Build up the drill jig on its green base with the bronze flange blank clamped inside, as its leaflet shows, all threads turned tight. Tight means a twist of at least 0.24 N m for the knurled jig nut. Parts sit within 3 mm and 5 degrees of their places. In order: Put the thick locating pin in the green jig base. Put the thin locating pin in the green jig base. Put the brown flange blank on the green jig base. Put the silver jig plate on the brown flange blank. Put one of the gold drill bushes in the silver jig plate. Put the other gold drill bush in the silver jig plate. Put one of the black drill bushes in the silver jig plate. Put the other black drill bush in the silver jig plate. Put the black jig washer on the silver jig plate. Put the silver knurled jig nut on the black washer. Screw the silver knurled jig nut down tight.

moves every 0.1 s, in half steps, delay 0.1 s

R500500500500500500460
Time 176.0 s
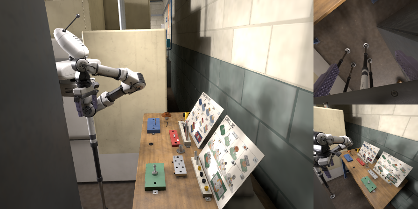C518 R412585492505600499469500405110e469561552

R516498502500500498460
R542494503498502496460
R574494505496502494500e509508550
R598498510496502490500e507502576
R612502512494504488460e499496590
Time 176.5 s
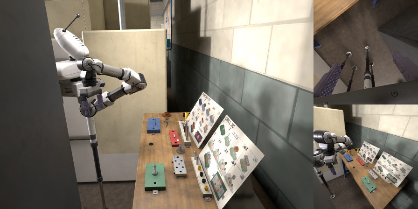C518 R422584493508600497468500405092e470563556

R618504512494504488460e499506584
R622504510494504488461e493502582
R624506510494504488500e497512568
R624508510494504486500e493508564
R624510510494504486500e491508558
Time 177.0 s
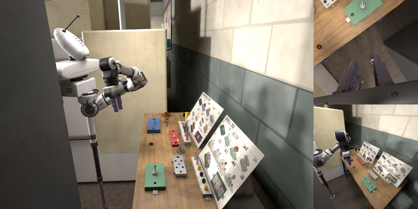C518 R452585495517598492464499407032e469564577

R622512510494504486500
R622516510494504486500
R622520510494504488500
R622522510494504488500
R620526508494504488500
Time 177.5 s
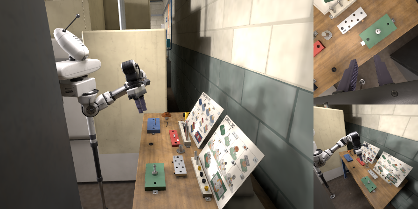C518 R483589498527595487461499408032e469569588

R618528508494504486500e510540516
R616534508494504486500
R616538508494504486500
R614544508494504486500
R612550506494504488500
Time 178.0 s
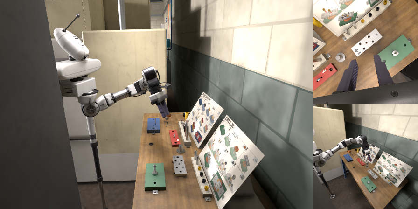C518 R512597501537591482457499410032e471578592

R606558506494504488500
R602566506494504486500
R594576506494504486500
R586584503492504488500
R574592501492504488500
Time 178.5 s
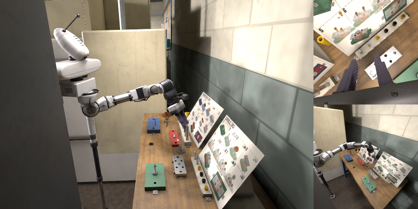C518 R540614503546586475454499411032e473592594

R562602499494504486500
R546606499494504486500
R530604496494504488500e496576510
R518588496494504490500e494568510
R508564496e494544508
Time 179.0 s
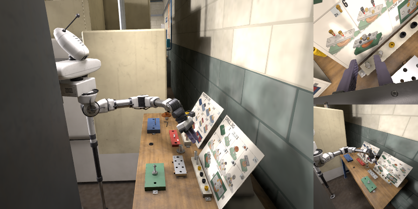C518 R552639504553579470451500413032e473609596

R502538498498500496500
R498514498498500498500
R498504498
hold
hold
R504516502
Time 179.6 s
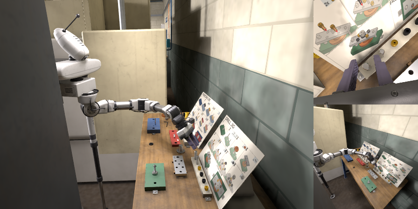C518 R552644504554578469450500413032e472612597

R508534504
R508556504
R504562500
R500552500
R498532500
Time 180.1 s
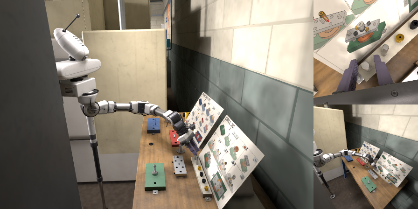C518 R553655504554578469450500413032e472617597

R500514500
hold
hold
R500500500500500500468
hold
hold
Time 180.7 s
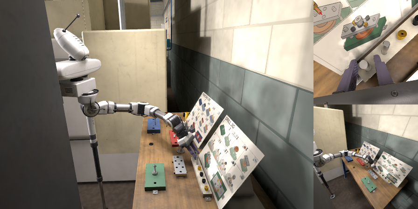C518 R553658504554578469450500413028e471619597

R500502500
hold
R498502500
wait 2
R500476500
R498452500
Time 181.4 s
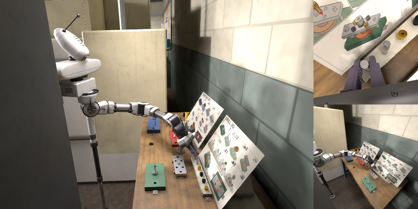C518 R553658504555578469451500413015e471619597

R490436496500502500500
R474440492
R444454485500504500500
R416468477500504500500
R398482470500504500500
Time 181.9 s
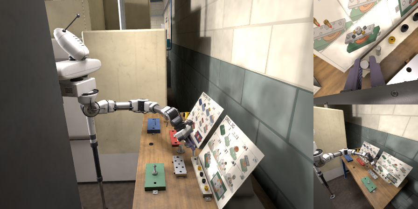C518 R545645502554578468449500414015e471613600

R391492468500506500500
R389498468500506500500
R387500468500506500500
R387500466
R389502468500506502500
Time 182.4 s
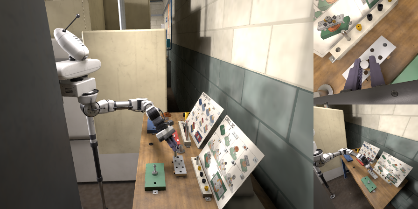C518 R518644494553578466445501417015e470613601

R394510470500506502500
R406520474
R436526481500504500500
R466526489
R488518496
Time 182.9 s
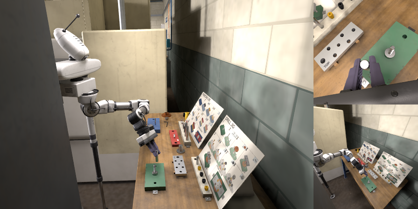C518 R496648488551578464442501419015e472616598

hold
R500500500
hold
hold
R500502500
R500506502
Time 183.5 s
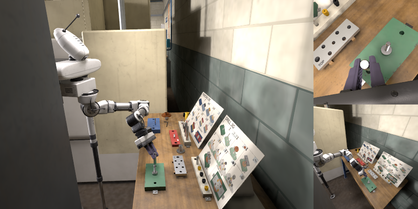C518 R495649488551578464442500419015e471616598

R498510504
R498512504
R498512504
R498512504
R498510504
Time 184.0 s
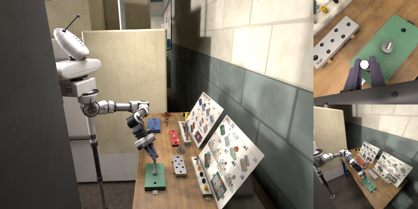C518 R495652489551578464442500419015e471618599

R498510502
R498510502
R500510500
R500510500
R500510500
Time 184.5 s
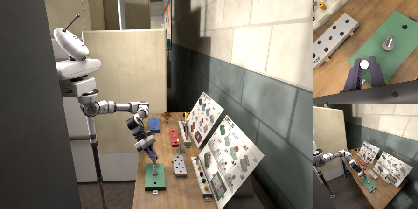C518 R495655489551578464442500419015e470619599

R500510500
R500510500
R500510500
R500510502
R500510502
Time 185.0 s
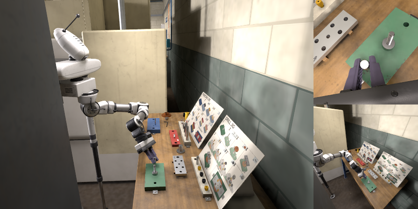C518 R495658489551578464442500419015e470621600

R498510500
R500510500
R500510500
hold
hold
R500502500500500500500
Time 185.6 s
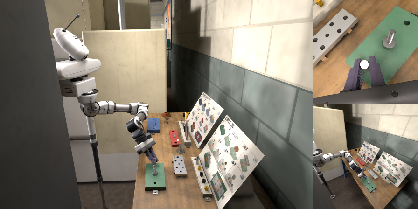C518 R495659489551578463442500419015e469622600

hold
hold
hold
R500500500
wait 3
R500500500500500500510
R500500500500500500508
hold
hold
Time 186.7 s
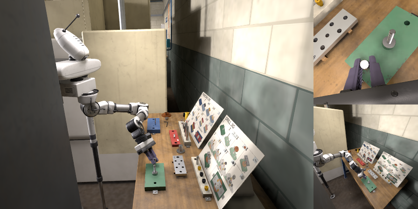C518 R495659489551577463442500419021e469622600

hold
hold
R500496500
R500478500500500502500
R502458500
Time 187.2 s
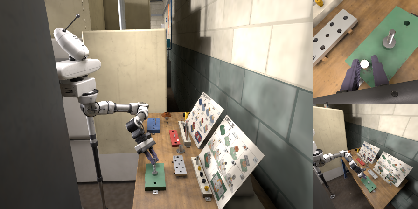C518 R495657489551578463442500419023e470621600

R504438500
R512430500500498500505
R540440501500494500500
R572458503500492500500
R600478506500490498500
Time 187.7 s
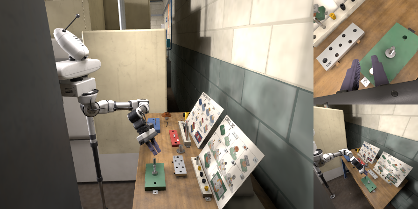C518 R502643489552578465444500417027e472613599

R614490506500488498500
R620498506500488498500
R622502506500488498500
R622504506498488498500
R620504506498488498500
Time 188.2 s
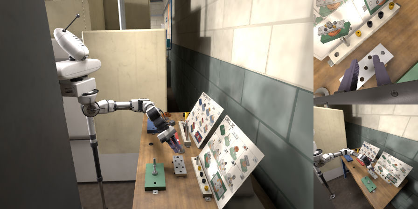C518 R529641491556577470452500412028e473612595

R614510506500488498500
R602518506500490496500
R570528505500492496500
R538530503500494498500
R514520500
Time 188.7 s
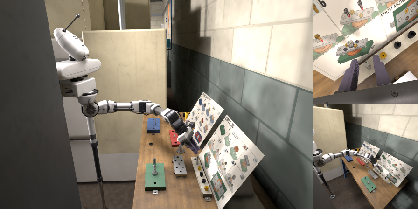C518 R552645492559576474460500408028e476612586

hold
hold
hold
R500516500
R500534500
R498548500
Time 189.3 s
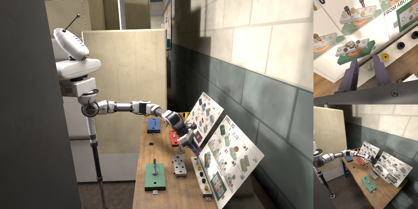C518 R554648492559576475461500408028e476615586

R498546500
R498536500
R500522500
R500510500
R500504500
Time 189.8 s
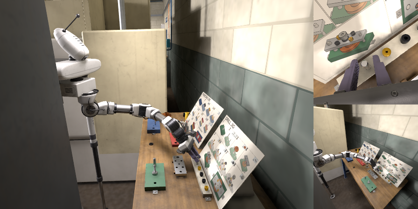C518 R553657492559576475461500408028e475619586

hold
R500502500500500500472
hold
hold
hold
hold
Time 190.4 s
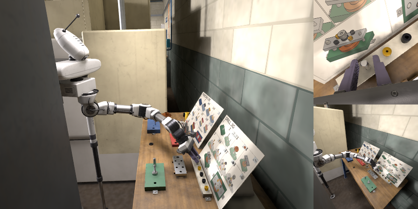C518 R553658492560576475461500408022e475619586

hold
hold
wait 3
R500476500
R500454500
R492444496500502500500
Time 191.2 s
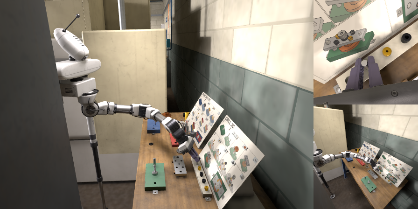C518 R553655492560576475461500408011e476617586

R480454488500506500500
R456470471500510500500
R433482457500512500500
R415492445500516500500
R407498440500518500500
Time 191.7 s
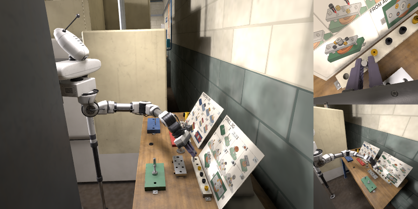C518 R543646486558576471454500411011e476614585

R403500438500518500500
R403500438500516500500
R403498438500516500500
R403500438500518502500
R403500440500518502500
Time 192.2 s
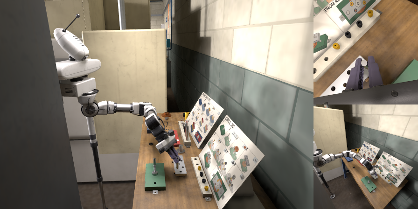C518 R521646472554576463443501418011e477615581

R403504438498518500500
R411512443500518500500
R423522451500516500500
R448528469500512500500e500510476
R472528484e500508492
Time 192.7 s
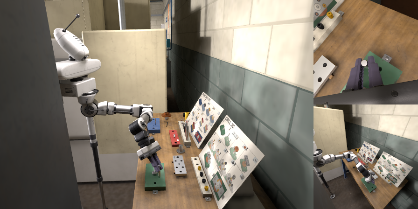C518 R497650456547576455430501428011e478617571

R490518496
R496508498500502502500
R500500500
hold
hold
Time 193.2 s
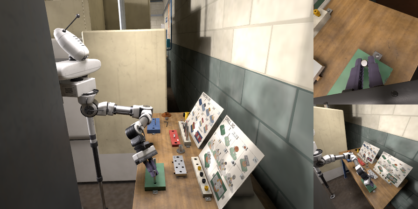C518 R495653455545577454428500430011e478618571

R500500500
R502504498
R502508498
R502510500
R500510500
R500510500
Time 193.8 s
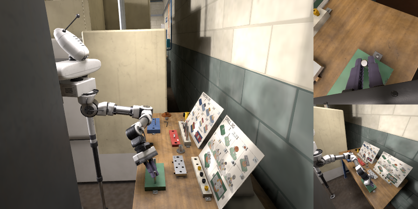C518 R495654455545577454428500430011e478619571

R500512500
R500512500
R500512500
R500512500
R500512500
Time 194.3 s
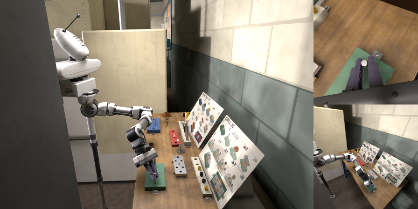C518 R495657455545577454429500430011e478620571

R500510500
R500508500
R500508500500500500500
hold
hold
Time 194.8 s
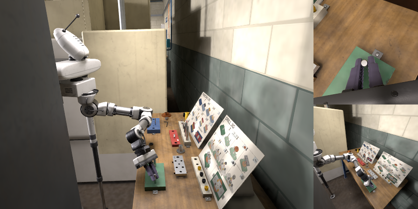C518 R495658455545576453429500430011e478621571

R500510500
R500514500
R500516500
R500518500
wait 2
R500510500
R500504500502500502510
R500502500502500502508
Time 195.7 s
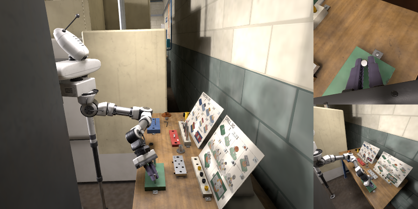C518 R495658455546575453429500430011e477621572

hold
R500502500502500500500
hold
hold
R500496500
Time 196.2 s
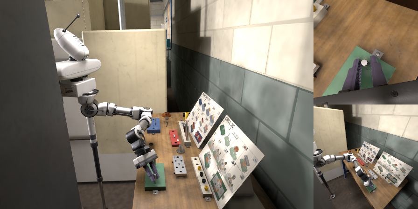C518 R495659455546576454429500430019e478621571

R500474500
R500450500
R500436502
R502440508500498500539
R505460532500494500500
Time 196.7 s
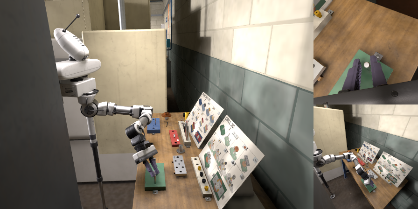C518 R495650455546576454429500430019e478617571

R509482562500490500500
R513494588500484500500
R514498604500482500500
R514500614500480500500
R516500618500480502500
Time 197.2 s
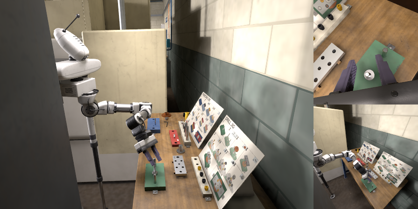C518 R497645474551576459437500422052e475615589

R516500618500480502500
R516500620500480500500
R516500620502480500500e448498597
R516500620502480500500
R516500620500480500500
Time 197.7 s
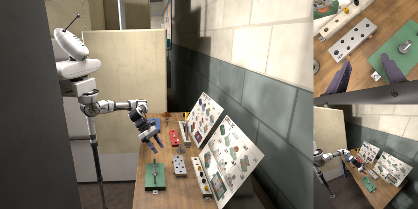C518 R501645502556576467450500413058e465617609

R514500620500480500500
R516500620500478500500
R516500620500478500500
R516500620500480502500
R514500620502480502500
